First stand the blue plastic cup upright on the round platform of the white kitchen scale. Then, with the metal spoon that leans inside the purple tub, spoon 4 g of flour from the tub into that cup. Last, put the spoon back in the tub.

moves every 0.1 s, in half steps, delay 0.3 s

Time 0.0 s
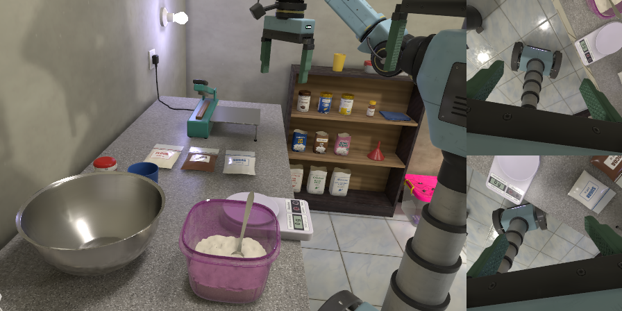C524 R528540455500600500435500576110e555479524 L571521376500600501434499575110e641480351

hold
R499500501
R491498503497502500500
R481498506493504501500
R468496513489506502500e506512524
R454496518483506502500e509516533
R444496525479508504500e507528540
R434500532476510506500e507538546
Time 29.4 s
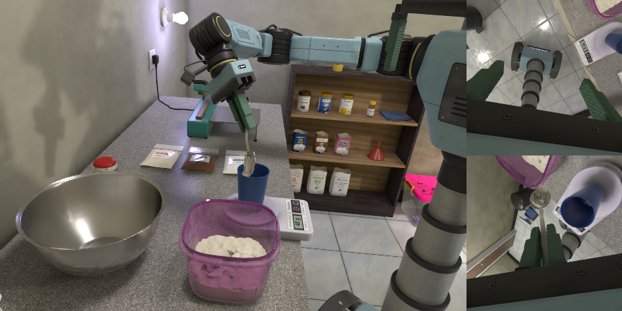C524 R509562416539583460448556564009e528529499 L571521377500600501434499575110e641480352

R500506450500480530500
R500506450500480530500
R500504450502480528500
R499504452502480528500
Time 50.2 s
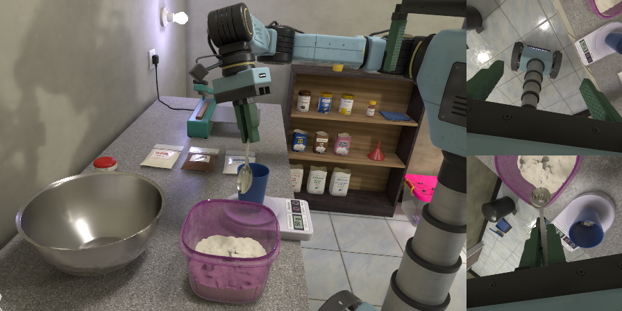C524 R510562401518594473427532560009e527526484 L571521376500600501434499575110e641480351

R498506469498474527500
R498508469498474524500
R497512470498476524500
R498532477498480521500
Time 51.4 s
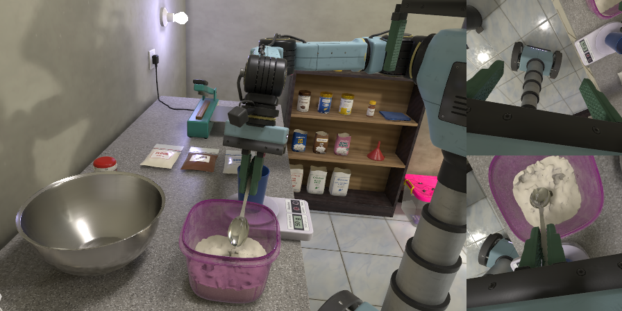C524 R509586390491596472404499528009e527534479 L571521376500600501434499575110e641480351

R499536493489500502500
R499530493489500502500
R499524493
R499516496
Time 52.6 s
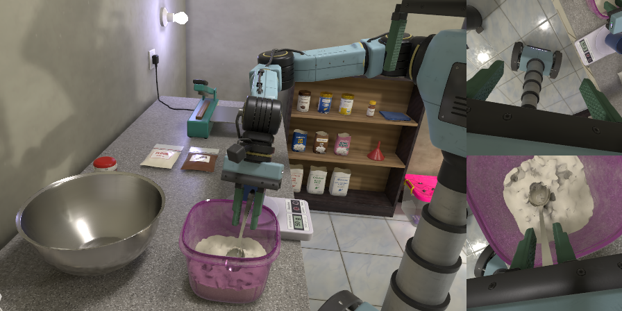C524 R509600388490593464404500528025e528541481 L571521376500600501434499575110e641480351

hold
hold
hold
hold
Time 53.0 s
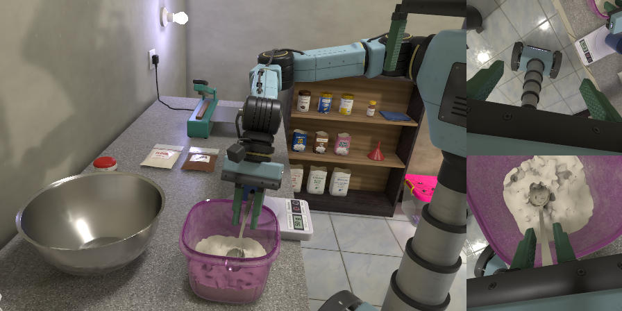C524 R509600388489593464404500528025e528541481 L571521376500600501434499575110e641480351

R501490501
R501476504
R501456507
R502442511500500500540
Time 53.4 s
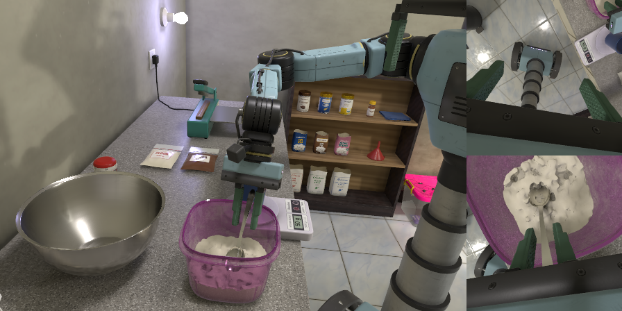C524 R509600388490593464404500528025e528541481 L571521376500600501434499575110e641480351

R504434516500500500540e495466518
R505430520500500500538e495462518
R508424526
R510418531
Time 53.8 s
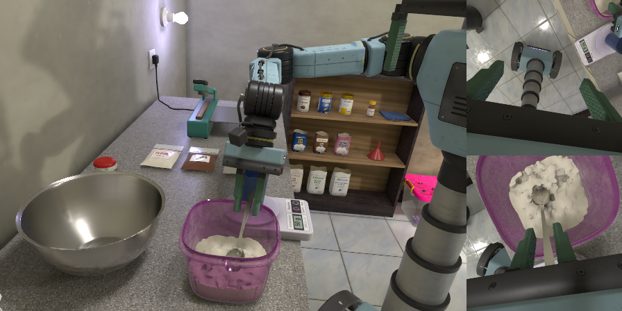C524 R509587390489593464404500528046e527535484 L571521376500600501434499575110e641480351

R509422533
R509434530
R506452521
R502470511
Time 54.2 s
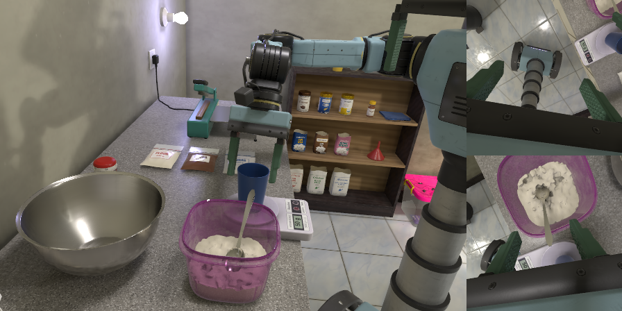C524 R511572396489592463404500528070e527528490 L571521377500600501434499575110e641480351

R501488504
hold
R500500500
hold
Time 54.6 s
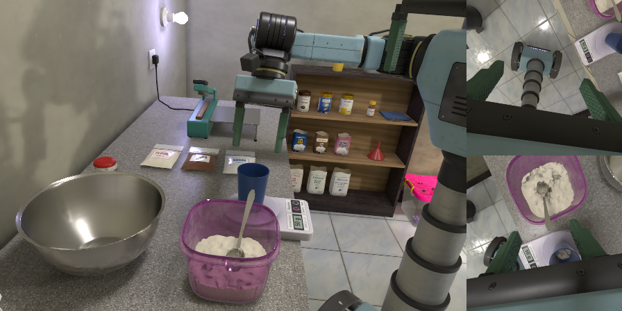C524 R512563400490592463404500528070e527525493 L571521376500600501434499575110e641480351

hold
hold
hold
hold
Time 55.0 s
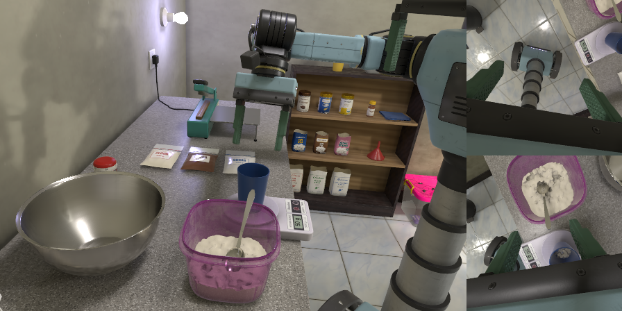C524 R512563400490593463404500528070e527525493 L571521377500600501434499575110e641480351

hold
hold
hold
hold
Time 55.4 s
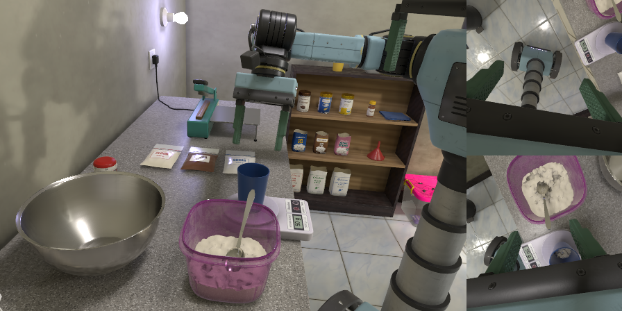C524 R512563400490593463404500528070e527525493 L571521377500600501434499575110e641480351

done
